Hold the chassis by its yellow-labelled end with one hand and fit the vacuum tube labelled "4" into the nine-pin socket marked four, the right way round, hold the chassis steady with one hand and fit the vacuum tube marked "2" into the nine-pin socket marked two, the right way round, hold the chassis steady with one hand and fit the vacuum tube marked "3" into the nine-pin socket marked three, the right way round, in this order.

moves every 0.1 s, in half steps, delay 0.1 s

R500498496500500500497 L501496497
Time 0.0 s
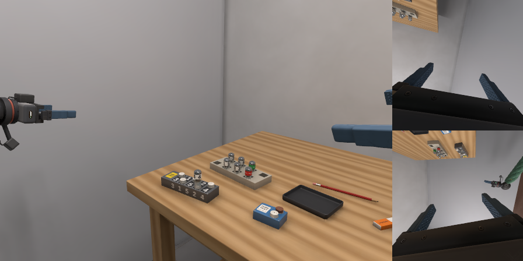C517 R553520336454522586418527449110e589620233 L399542443553519583416497554110e330641350

R486490491503490507500 L512502497493504492500
R465478482509476518492 L527510498479510480494
R445466470510460531500 L547520499463514467500
R432458458508446542495 L563526501451518457496
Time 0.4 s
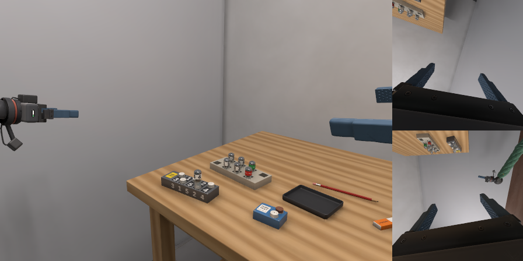C517 R550518334446517582421524443102e586622236 L402543443557521580418506557104e332641352

R433456451501442551500e434546573 L570528498442520456500
R442456445493442554495 L572530497439520460496
R448456445483442556500 L571530496434518464500
R459460450474446553494 L569528496434514470496
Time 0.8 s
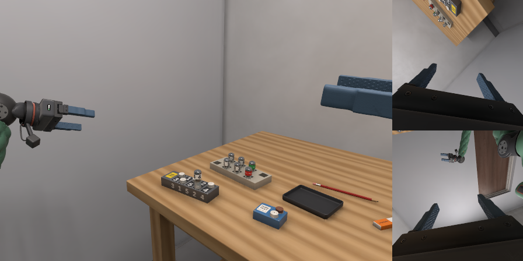C517 R536510325417492555445501417092e575630249 L416550444574529561435552555096e344644359

R466464457464448551500 L569528496432512475500
R473470465456450547494 L569530496430512480496
R476474477450452543500e477516507 L568530497430512487500
R478478487444454539494e486512497 L566530498430510491496
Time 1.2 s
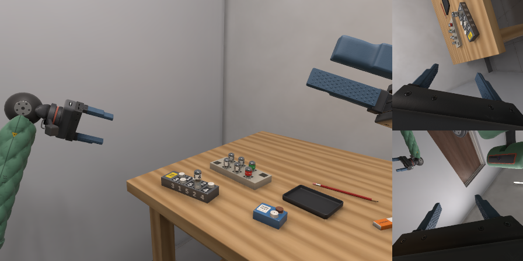C517 R529502316409467525489460409080e568635254 L432558444586539533453586521088e354643366

R478482498440456534500 L568530497428506496500
R480488508437460531493 L565528496430504502500
R477492518436466527500 L563526497434504507500e502468544
R474496527432468524494 L563530497433502511500e484460547
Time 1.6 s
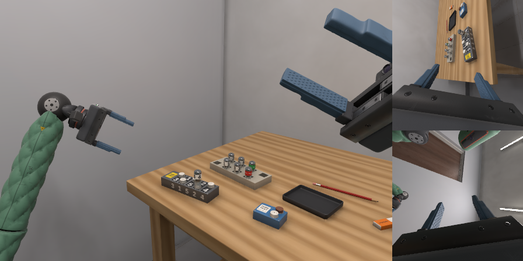C517 R524500317412455515524431432067e568635251 L444564444588547510455588482084e361640375

R472502539432472523500 L561530497438500516500e465446553
R470508550427476522492 L561530497440498522497e472442554
R468510560427482522500 L560528500441496525497e500448556
R466516571425486523493 L562528499443496529500e502440559
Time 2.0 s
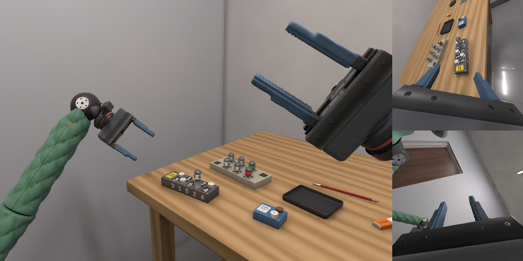C517 R519500326417449522548414481053e577630242 L458571443582555485446565446081e355630385

R469522581425494523500 L558528501448494531500e500438560
R470524587426500525500 L554526500453492534500e497428563
R476526580438506522493e585388471 L547524499462494530500e502436553
R483524567452510519500e564404483 L534518499475494523500e510456537
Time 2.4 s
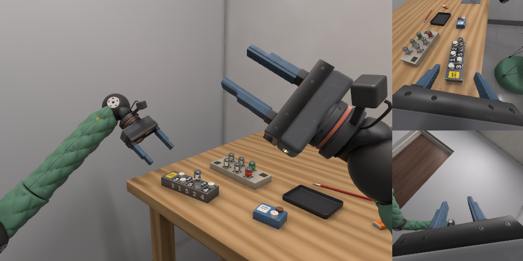C517 R511506345425452547565431533039e594613233 L472579444568564463438521424081e355617397

R488520552461510515500e552414490 L523516499483496517500
R490516545466510513500e551404497 L520514496487496516500
R490514547468510512494e558376499 L520512496490496513500
R493514543473512513500 L514508497494498507500
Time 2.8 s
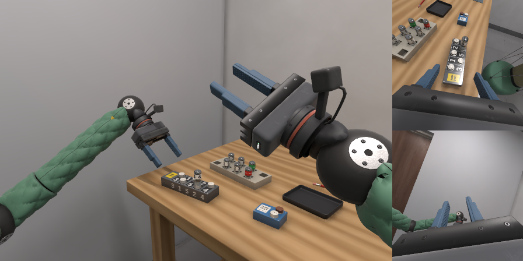C517 R509510357435459564574451545033e606593230 L477583444560567456439502421081e357611403

R496516540475512512500 L505508496
R496516538477514511500 L502506495
R496514540477514511500e525396520 L502506495
R498516539477514513500e512424530 L503506497
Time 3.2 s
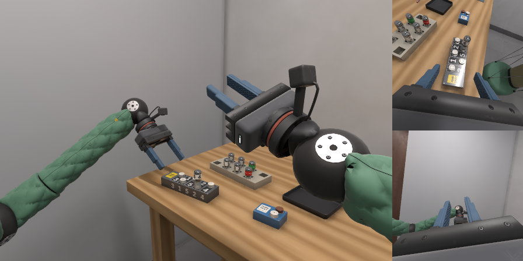C517 R508514366444465575583467546033e616565231 L479585444559567455440500420081e359611403

R499528558468522521500e505428552 L503504497
R502542581458532529500e497416581 L501502497
R501556596451542534500 L499500496
R503564595451550534500 L499500498
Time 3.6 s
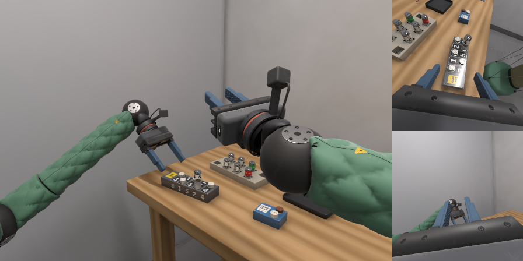C517 R508520378461475588592489538033e618548242 L479586443559567455440500420081e359611402

R504572591450556532500e459458641
R506580586452560532500e443476651
R499584580452560525500e433486653 L500496496
R490592579448562520500e417494661
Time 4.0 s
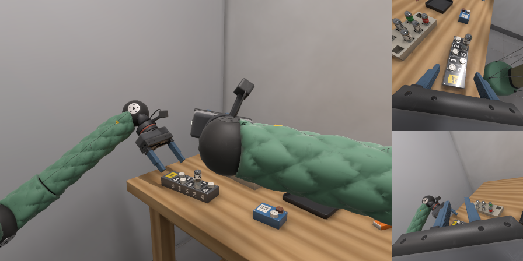C517 R510538400505507600597522493033e610539268 L479587444559567455440500420081e359612402

R473596573442556512500e402494661
R455600567437546503500e389490655
R444594559437530497500e395498632
R440576549440512494500e404498606 L501494497e508502503
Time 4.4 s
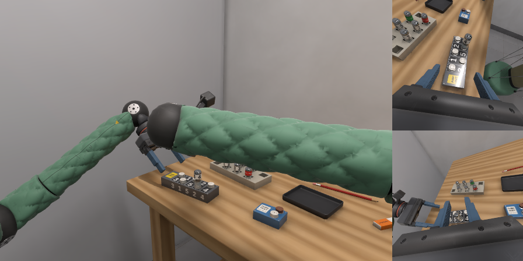C517 R504560416537547580586515451033e591536301 L479587443559567455439500420081e359612402

R457556532457502495500e434504567 Le509498501
R480546514e469520530
R500538504e488526509 Le509504501
R503524501
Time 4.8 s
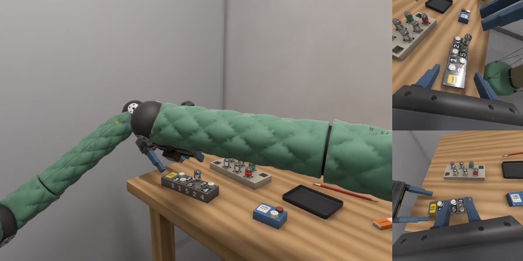C517 R497572423541564565585500447033e578536315 L479587443559567455440500420081e359611402

R501518502
R499504503
R499502498
hold
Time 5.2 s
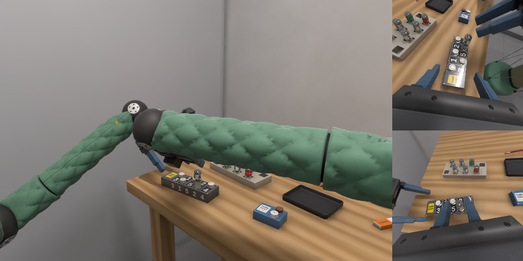C517 R497575423541564565585500447033e578538316 L479587444559567455440500420081e359612402

R501498497 L499496496
hold
hold
hold
L501496497
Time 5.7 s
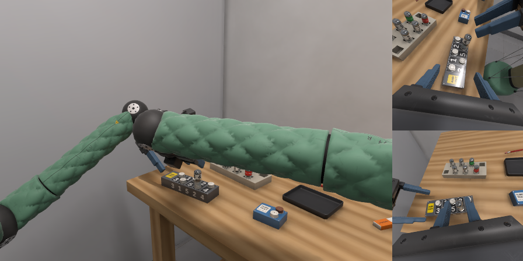C517 R497576423541564565585500447033e578539315 L479587443559567455440500420081e359612402

hold
R500492494 L500494496
L500492496
hold
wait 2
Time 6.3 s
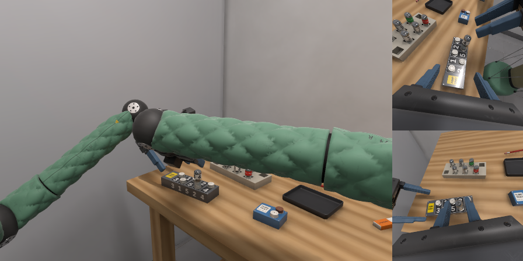C517 R497575423541564565585500447033e578538315 L479586443559567455440500420081e359612403

R501510504 L503510497
R506522509498500501500 L505524496
R508530510 L508534493
R507528508 L510534492
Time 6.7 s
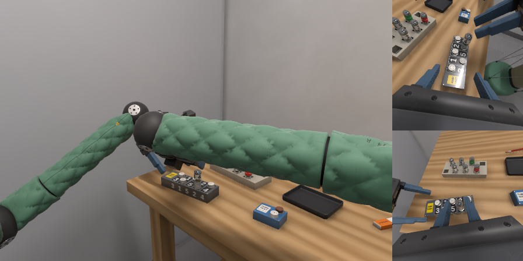C517 R497578424541565565585500447033e578540315 L480589443559567455440500420081e359613402

R504528505e498518501 L509532490
R504528505 L507530491
R504524505 L507526491
R503518503 L506518493
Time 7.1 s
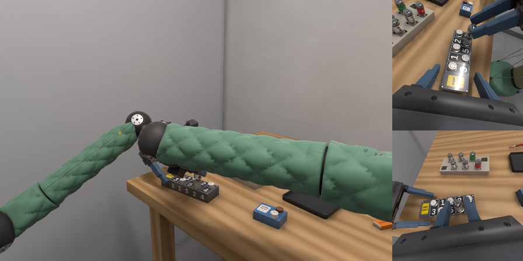C517 R498584426540565565585500447033e577543315 L481597442559567455439500420081e358615399

R503506501 L504508494
hold
hold
R500496496500498500467 L499498498500500500460
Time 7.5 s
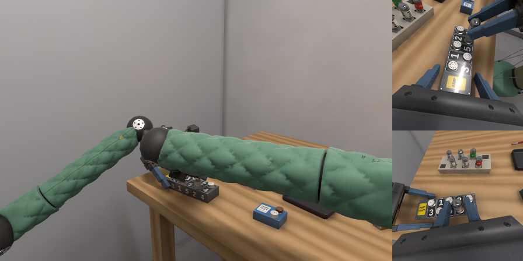C517 R499587427541565565585500447033e577545315 L482600441559567455440500420081e358617398

L499498498500500500460
L499496498500500500460
R499498498 L501496497500500500460
L501496497500500500490e513506499
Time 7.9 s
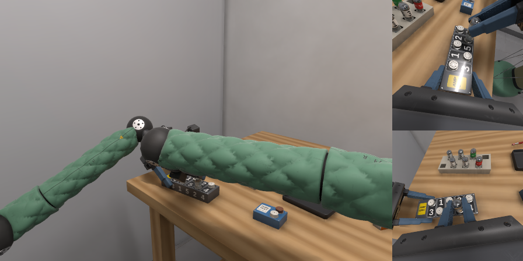C517 R499587427540565565585500448020e578545315 L482600441559567455440500420060e358617398

L501496497500498500490e512508497
L501496497500498500490
hold
hold
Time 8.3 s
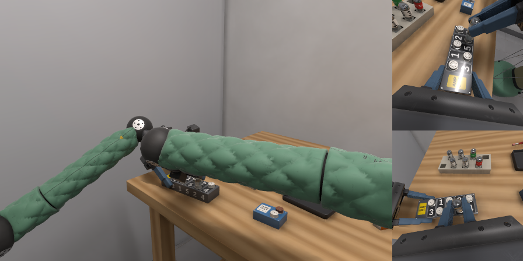C517 R499587427540565565585500448020e577545315 L482600441559567455440500420060e359617398

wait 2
R500492500495502504500 L501502497
R500488500491502506500 L501508497
R498486501493500494500 L501514497
R495488498502500482500 L501518497
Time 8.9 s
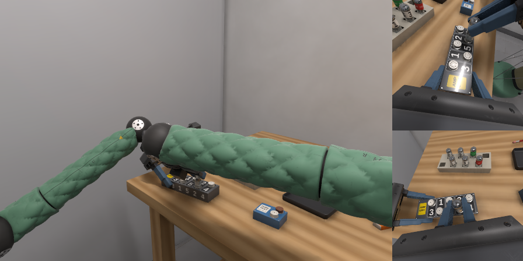C517 R499587427539568562585499447020e577545315 L482600441560566455440500420060e359618398

R496488495514500486500e494490507
R499490492524500501500e511510489 L501520497
R506492493515500518500
R507494497501500523500 L503520497501500504500
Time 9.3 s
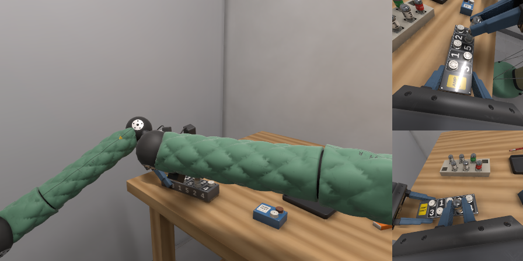C517 R499586426542559569585500448020e577543316 L482600441560566455440500420060e359618398

R504492500484500515500
R499492503476500499500
R494490502485500482500 L499518498
R493490498501500474500e477466524
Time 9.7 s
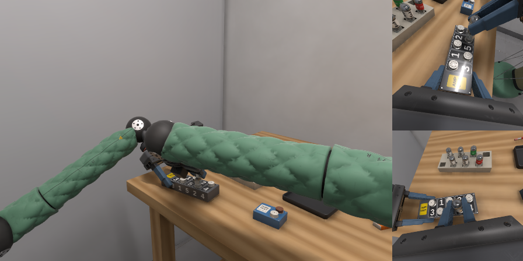C517 R499586427538570561585499447020e578545315 L482600441560566455440500420060e358618398

R497490493519500484500
R501490491526500501500
R506492493517500517500 L502518495
R507492497501500523500
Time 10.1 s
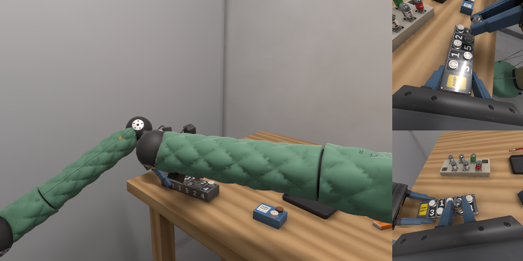C517 R499586426542560568585500448020e577543316 L482600441560566455440500420060e358617398

R504492500484500515500e503504497
R499492503476500499500e480480521 L500518496
R494492502485500482500e474468527
R495492498503500475500e478474521
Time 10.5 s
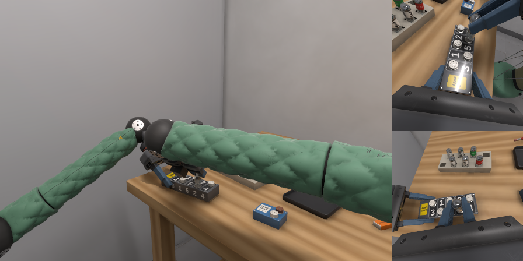C517 R499586427538570561585499447020e578543315 L482600441560566455440500420060e358618397

R497490493518500485500 L501518497e507506497
R501490491525500499500
R502498495512500508500
R503498501494500511500
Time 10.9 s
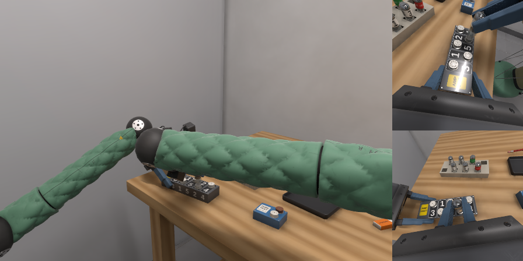C517 R499584426543559568585499447020e576541316 L482600441560567456440500420060e359618398

R501498502 L500516496
R500500500495500504500
Re500500500
hold
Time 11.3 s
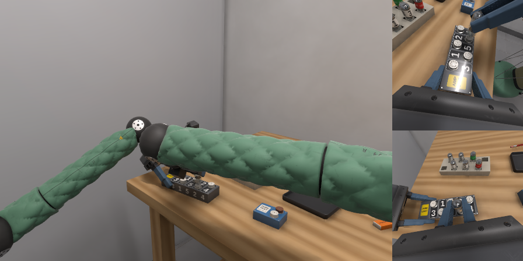C517 R499585427540565565585500447020e577543316 L482600441560567456440500420060e358618398

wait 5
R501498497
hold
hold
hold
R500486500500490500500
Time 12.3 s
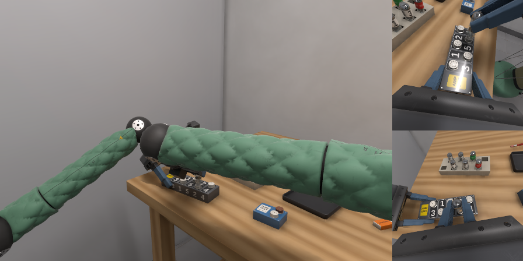C517 R499585427540565565585500447020e577542316 L482600441560567456440500420060e358617398

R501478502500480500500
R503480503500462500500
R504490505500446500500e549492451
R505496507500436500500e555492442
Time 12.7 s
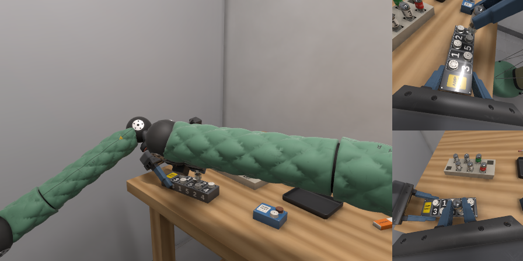C517 R499582427534565568590500456021e581540312 L482600441560567456440500420060e358617398

R502496506500432500500e552494441
R501496504501434502500
R503498501501434502500e537480453 Le506504498
R504500500501434502500
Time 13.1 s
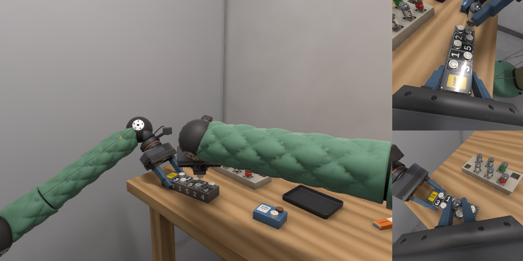C517 R500582429497565576600499504020e592538300 L482600441560567456440500420060e358617397

R504496499500438500500
R504496499500444500500
R504496499500450500500
R504496499501452502500
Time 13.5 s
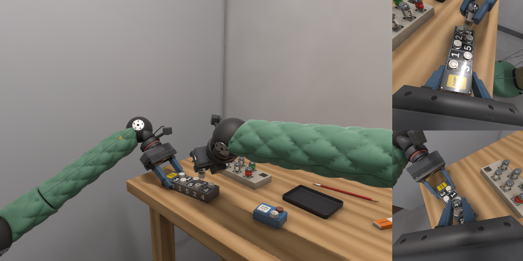C517 R500582429468565569591499542020e596530294 L482600441560567456440500420060e358617397

R505496496501450502500e501588497
R506498493500448500500e494622502
R506500493500444500500e481614516
R504496494501440502500e469586530
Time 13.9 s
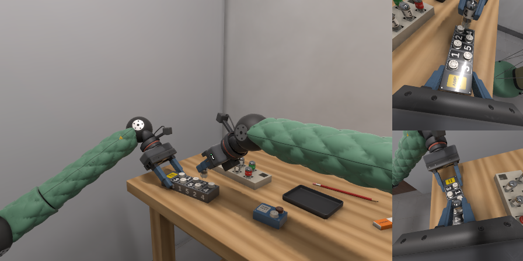C517 R501582429444565551567500574020e597541293 L482600441560567456440500420060e358617398

R505496491501436502500
R509496490500434500500
R511498489500434500500e446528560
R511498489500434500500e442508566
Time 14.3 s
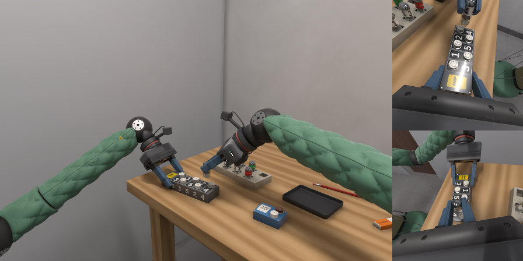C517 R503582428427564521528500596020e590555299 L482600441560567456440500420060e358617398

R512500491500444500500
R508506493499462498500
R506508493501480497500
R503506497
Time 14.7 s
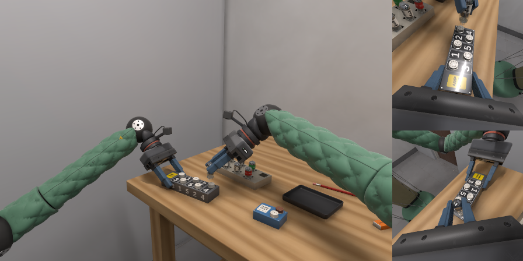C517 R505582426424564492489500599020e582556309 L482600441560567456440500420060e358617398

R502504499
R499502498
hold
hold
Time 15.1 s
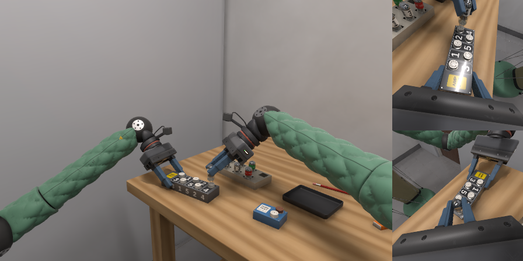C517 R506584426424565490486500599020e581556310 L482600441560567456440500420060e358617398

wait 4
R502500499498498501500
hold
R502502499
hold
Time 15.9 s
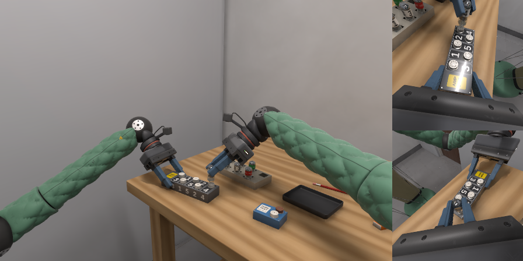C517 R506584426424564488486501599020e580557311 L482600441560567456440500420060e358617398

R499502498
R499504498
R499506498
R499506498
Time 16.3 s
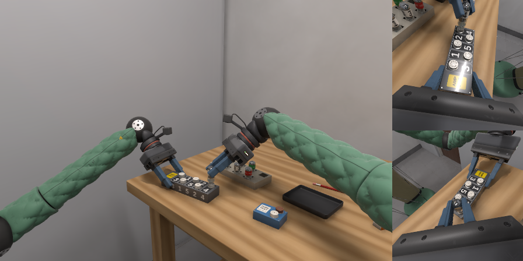C517 R506585426424564488485501599020e580557311 L482600441560567456440500420060e358617398

R499510498
R499512498
R499512498
hold
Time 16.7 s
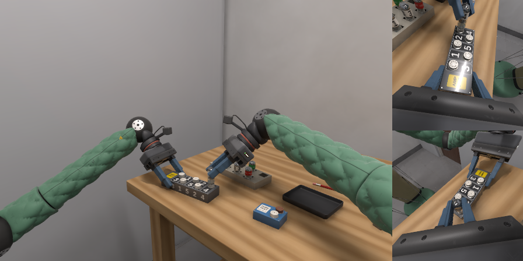C517 R506586426424564488485501599020e580558311 L482600441560567456440500420060e358617398

hold
hold
R499514498
R499518498
R499522498e493506505
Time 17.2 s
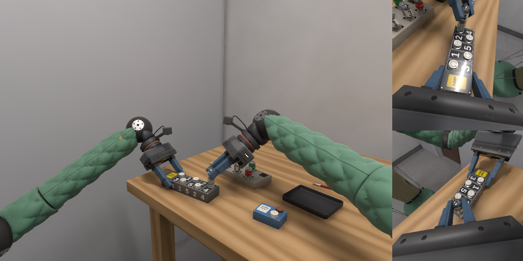C517 R506586426424564488485501599020e580558311 L482600441560567456440500420060e358617398

R499524498
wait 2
R499512498
R499504498
R499498498
